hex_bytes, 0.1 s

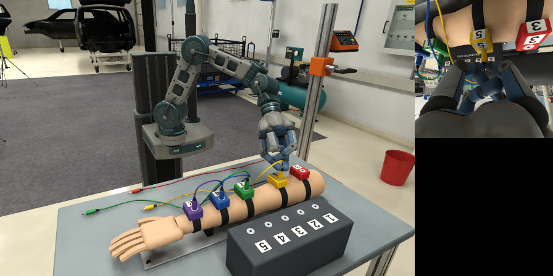R 224 378 643, 12 71 -69, 79 -49 -36, 0, tips 0 -13 158, 16 0 160, 0 -13 130, 24 0 98. Base. Camera 552, 0 42 91, 100 -1 0

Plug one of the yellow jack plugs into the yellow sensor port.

800800800800800800FFF8007478208CC800834800800800800800800800800800
